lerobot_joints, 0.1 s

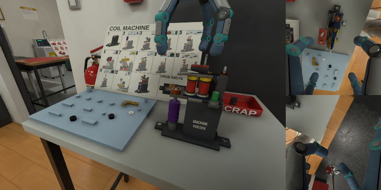R joints 112 71 -91 112 -64 85 -10, 404 -240 244, 0 -1 -100, -34 -94 1, 30, tips 0 -21 111, 94 0 111, 0 22 111, -93 0 111. L joints 95 36 -67 95 -80 96 -44, 426 58 201, -1 -1 -100, -56 -83 1, 97, tips 0 56 124, 54 0 123, 0 -54 124, -55 0 123. Torso joints 468. Base. Head 22 24. Camera 162 35 216, 85 34 -41, 37 -93 0
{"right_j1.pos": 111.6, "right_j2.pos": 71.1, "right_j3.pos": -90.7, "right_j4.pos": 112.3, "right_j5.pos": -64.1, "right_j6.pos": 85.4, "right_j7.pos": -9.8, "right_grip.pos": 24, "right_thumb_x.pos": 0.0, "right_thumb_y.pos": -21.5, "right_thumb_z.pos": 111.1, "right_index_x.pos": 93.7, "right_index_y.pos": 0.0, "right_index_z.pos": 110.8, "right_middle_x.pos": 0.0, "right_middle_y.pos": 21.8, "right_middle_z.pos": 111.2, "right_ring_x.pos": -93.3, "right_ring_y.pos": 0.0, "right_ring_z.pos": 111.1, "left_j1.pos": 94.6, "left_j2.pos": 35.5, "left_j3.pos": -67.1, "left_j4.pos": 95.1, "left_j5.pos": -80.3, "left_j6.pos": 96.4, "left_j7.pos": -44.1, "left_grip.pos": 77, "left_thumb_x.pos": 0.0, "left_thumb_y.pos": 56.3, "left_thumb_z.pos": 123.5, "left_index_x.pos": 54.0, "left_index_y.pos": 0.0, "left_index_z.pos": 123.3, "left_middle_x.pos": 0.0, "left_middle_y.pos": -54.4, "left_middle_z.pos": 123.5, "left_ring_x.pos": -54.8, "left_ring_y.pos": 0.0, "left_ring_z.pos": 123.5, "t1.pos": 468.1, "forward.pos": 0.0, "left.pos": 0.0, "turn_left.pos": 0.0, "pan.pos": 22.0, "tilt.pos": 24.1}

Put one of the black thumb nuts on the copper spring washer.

{"right_j1.pos": 111.6, "right_j2.pos": 71.1, "right_j3.pos": -90.7, "right_j4.pos": 112.3, "right_j5.pos": -64.1, "right_j6.pos": 85.4, "right_j7.pos": -9.7, "right_grip.pos": 24, "right_thumb_x.pos": 0.0, "right_thumb_y.pos": -21.7, "right_thumb_z.pos": 111.1, "right_index_x.pos": 96.8, "right_index_y.pos": 0.0, "right_index_z.pos": 107.8, "right_middle_x.pos": 0.0, "right_middle_y.pos": 21.9, "right_middle_z.pos": 111.1, "right_ring_x.pos": -96.5, "right_ring_y.pos": 0.0, "right_ring_z.pos": 108.0, "left_j1.pos": 93.1, "left_j2.pos": 41.4, "left_j3.pos": -67.8, "left_j4.pos": 100.1, "left_j5.pos": -79.8, "left_j6.pos": 95.0, "left_j7.pos": -22.7, "left_grip.pos": 66, "left_thumb_x.pos": 0.0, "left_thumb_y.pos": 51.3, "left_thumb_z.pos": 123.5, "left_index_x.pos": 42.0, "left_index_y.pos": 0.0, "left_index_z.pos": 123.3, "left_middle_x.pos": 0.0, "left_middle_y.pos": -43.4, "left_middle_z.pos": 123.5, "left_ring_x.pos": -43.8, "left_ring_y.pos": 0.0, "left_ring_z.pos": 123.5, "t1.pos": 468.1, "forward.pos": 0.1, "left.pos": 0.0, "turn_left.pos": 0.0, "pan.pos": 22.0, "tilt.pos": 24.0}
